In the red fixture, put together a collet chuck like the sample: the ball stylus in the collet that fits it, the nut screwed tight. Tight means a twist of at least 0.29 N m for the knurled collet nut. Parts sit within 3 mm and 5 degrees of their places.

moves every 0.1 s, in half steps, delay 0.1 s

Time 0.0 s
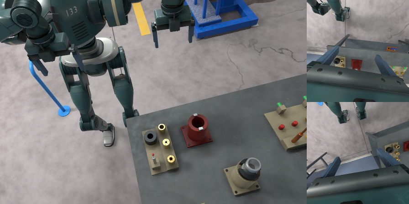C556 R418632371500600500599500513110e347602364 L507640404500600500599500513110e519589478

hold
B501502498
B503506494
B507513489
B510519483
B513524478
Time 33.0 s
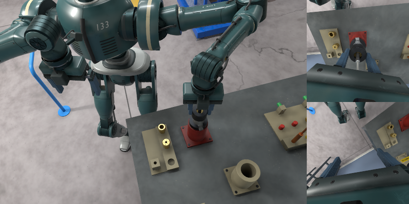C556 R435632349500600500599500488110e365602360 L526661343500600501599500484049e568611405

L499500498501616502500e500496500
L499500498501616502500
L500500500501618502500e498494501
L500500500501620502500
L500500500501618502500e501508497
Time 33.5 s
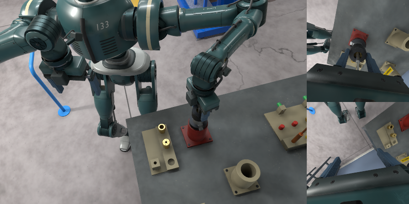C556 R435632349500600500599500488110e365602360 L526661343500600501519501402049e568613404

L500500500501616502500e497490499
L500500500501618502500
L500500500503618501500e501504497
L500500500502618499500e497488499
L500500500500618500500
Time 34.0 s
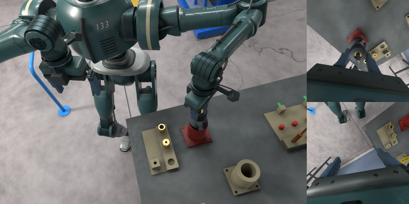C556 R435632349500600500599500488110e365602360 L526661343500600501428501431049e568613404

L500500500500616500500e500502500
L500500500502608499500e498488501
L500500500502568499500e498488501
hold
L500500500500504500500
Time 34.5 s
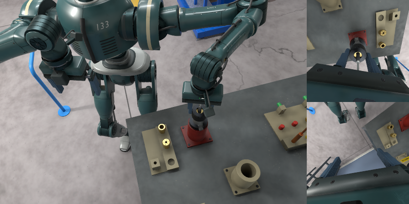C556 R435632349500600500599500488110e365602360 L526661344501600501402500519049e568613404

hold
hold
L499500498499492498510
L499500498500480500500
L499500498500452500500
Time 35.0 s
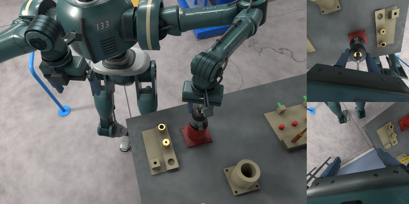C556 R435632349500600500599500488110e365602360 L526661343500600501401500517054e568612404

L501500502499424498500e495472507
L501500502499402498500
L500500500500388500500
L500500500500382500500
L500500500499380498500e488458506
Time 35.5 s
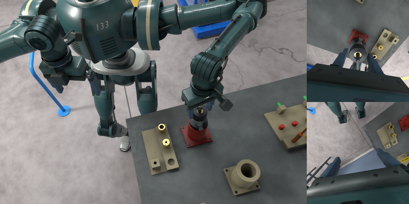C556 R435632349500600500599500488110e365602360 L526661343500600501414501449059e567607406

L500500500499380498500
L500500500500380500500
L500500500500382500500e485460506
L500500500500382500500
L498500501500382500500e479454504
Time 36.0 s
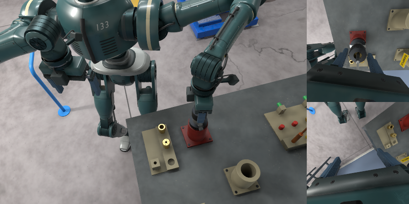C556 R435632349500600500599500488110e365602360 L526661343500600501509501400059e563596407

L500500500499380498500
L500500500499380498500
L498500501500382500500e470454502
L500500500500380500500
L500498500499382498500e463452499
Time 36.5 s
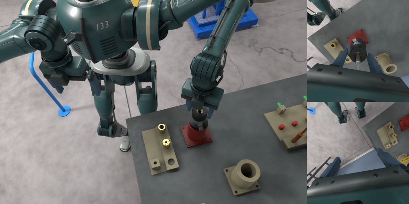C556 R435632349500600500599500488110e365602360 L526661343500600501597500476059e555581407

L500500500500382500500
L500500500500382500500e478476498
L500500500499382498500e494494501
L500500500499382498500e501502502
L500500500500382500500e505504502
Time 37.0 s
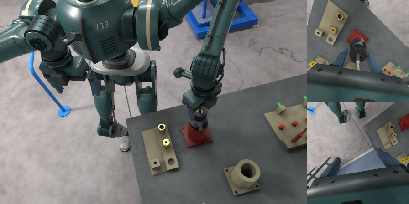C556 R435632349500600500599500488110e365602360 L526661343501600501572499569059e550575407

L500500500500382500500e505504502
L500500500499380498500e503502501
L500500500499388498500e498498501
L500500500499430498500
L500500500500476500500
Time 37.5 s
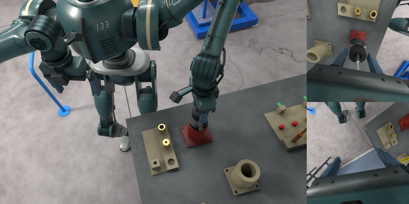C556 R435632349500600500599500488110e365602360 L526661343500600501472499596059e550575407

L500500500
hold
L500500500500502500486
L500500500500506500500
L500500500500518500500
